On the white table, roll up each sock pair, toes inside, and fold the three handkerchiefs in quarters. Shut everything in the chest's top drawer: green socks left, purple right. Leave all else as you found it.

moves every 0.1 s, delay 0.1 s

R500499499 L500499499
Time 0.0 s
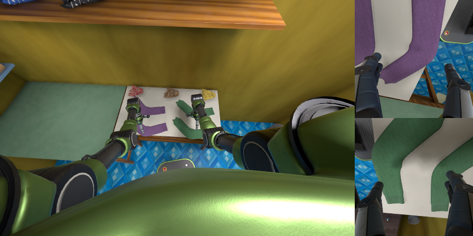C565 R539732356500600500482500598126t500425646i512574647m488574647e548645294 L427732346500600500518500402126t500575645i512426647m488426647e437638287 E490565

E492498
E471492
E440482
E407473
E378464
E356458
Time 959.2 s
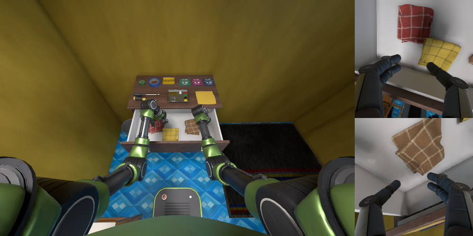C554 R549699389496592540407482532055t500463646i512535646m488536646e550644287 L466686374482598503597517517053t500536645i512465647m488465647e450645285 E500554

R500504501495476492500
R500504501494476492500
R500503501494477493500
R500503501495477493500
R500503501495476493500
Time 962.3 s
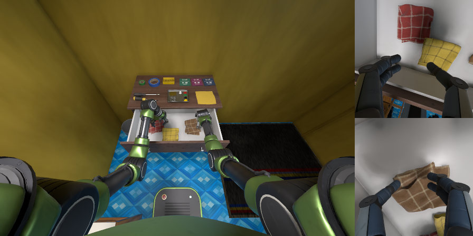C554 R548717396500600500482500402055t500463646i512535646m488536646e553641294 L466686374482598503597517517053t500536645i512465647m488465647e450645285 E500554

R501500496498503501500t500505500i500495500m500495500
R502500495498503502500t500505500i500495500m500495500
R502501495498504502500t500505500i500495500m500495500
R502501496498504502500t500502500i500499500m500499500
R501502496498505502500t500506498i500496499m500496499
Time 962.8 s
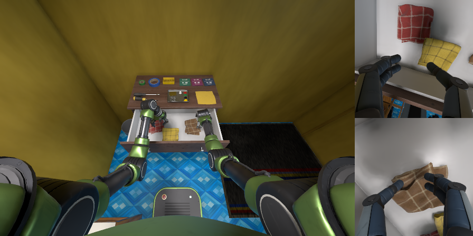C554 R549718394497600497478497403040t500471646i512528646m488528646e553640294 L466686374482598503597517517053t500536645i512465647m488465647e450645285 E500554

R501503497498504502500t500502500i500499500m500499500
R501506498t500505499i500496499m500496499
R501509498499502501500t500498501i500500501m500500501
R500510499
R500509499
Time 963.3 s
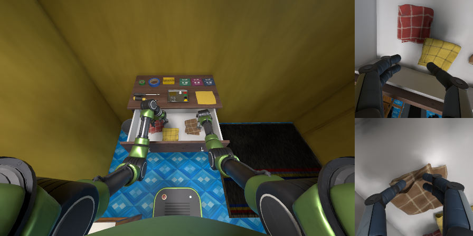C554 R549720393495600495474494404035t500474645i512526646m488526646e553639296 L466686374482598503597517517053t500536645i512465647m488465647e450645285 E500554

Rt500499500
hold
hold
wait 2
R500501499
R500502499
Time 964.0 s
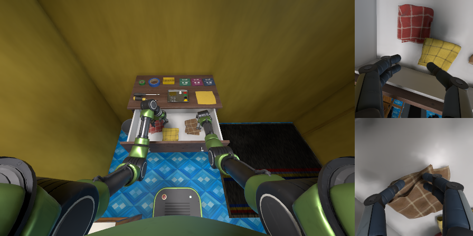C554 R549723394495600495474494404037t500472645i512527647m488527647e553639297 L466686374482598503597517517053t500536645i512465647m488465647e450645285 E500554

R500502499
R500502499
R500502499
R500502499
R500502499
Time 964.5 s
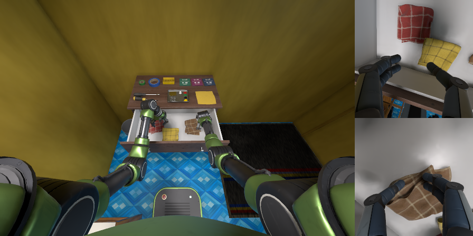C554 R549724394495600495474494404037t500472645i512527647m488527647e553639297 L466686374482598503597517517053t500536645i512465647m488465647e450645285 E500554

R500502498
R500502498
R500502498
R500503499
hold
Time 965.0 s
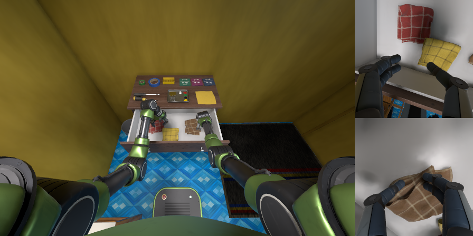C554 R549725394495600496474495404037t500473645i512527647m488527647e553638298 L466686374482598503597517517053t500536645i512465647m488465647e450645285 E500554

R500499498
hold
Rt500499501
hold
hold
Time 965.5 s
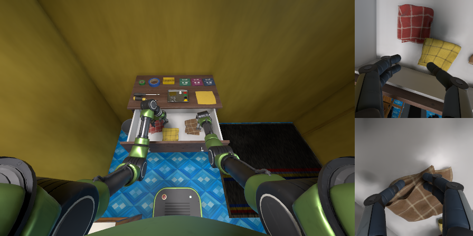C554 R549724394495600496474494404037t500472646i512527647m488527647e553639297 L466686374482598503597517517053t500536645i512465647m488465647e450645285 E500554

hold
R499500497t500492500i500507500m500507500
R499501497t500486500i500512500m500511500
R499501496t500484500
R499501496t500487499
R499501495t500491499
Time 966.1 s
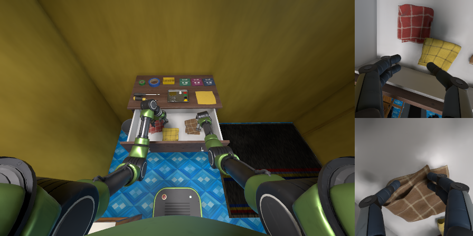C554 R549724393495600496474495404061t500459645i512537647m488537647e553639297 L466686374482598503597517517053t500536645i512465647m488465647e450645285 E500554

R499501495
Rt500498500i500499499m500499499
R499500496t500506500i500496499m500496499
R499500495t500511500i500493499m500493499
R499500495t500514499i500492499m500492499
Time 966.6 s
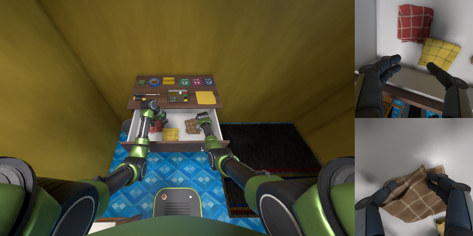C554 R548724392495600496474495404058t500459645i512535646m488534646e553640295 L466686374482598503597517517053t500536645i512465647m488465647e450645285 E500554

Rt500510500
R500500497i500495500m500495500
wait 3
Rt500500501
Rm500500501
Ri500500501
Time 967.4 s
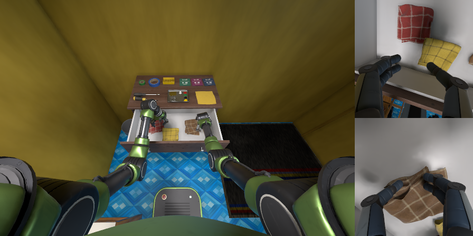C554 R548724391495600496474495404041t500469645i512527646m488527647e553641294 L466686374482598503597517517053t500536645i512465647m488465647e450645285 E500554

hold
R500501499501500500500
R500501499501500499500i500499500m500499500
R500501498502500499500
R500501498502500499500
R500501498502500499500
hold
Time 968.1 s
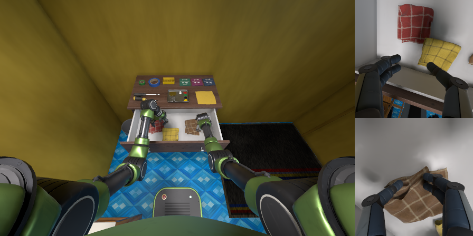C554 R548725391496600498474497404041t500469645i512527647m488526647e553642292 L466686374482598503597517517053t500536645i512465647m488465647e450645285 E500554

hold
R500501499501500500500
hold
hold
hold
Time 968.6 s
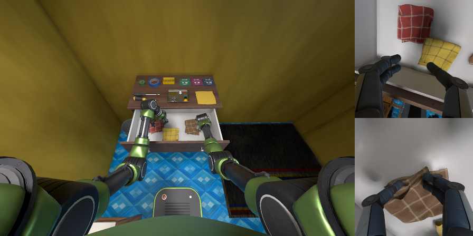C554 R548725391497600499474499404041t500469645i512527646m488526647e553642292 L466686374482598503597517517053t500536645i512465647m488465647e450645285 E500554

hold
hold
hold
hold
hold
R500501499499500500500
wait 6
R500501497t500499500i500501500m500501500
R500500496t500497500i500504500m500505500
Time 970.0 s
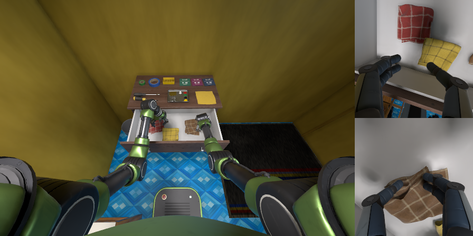C554 R548725391497600499474498404041t500469645i512527646m488526647e553642292 L466686374482598503597517517053t500536645i512465647m488465647e450645285 E500554

R499501495t500494500i500508500m500509500
R499500494t500494500i500509500m500510500
R499500494t500494500i500509500m500509500
R499500495i500507500m500507500
Ri500505500m500505500
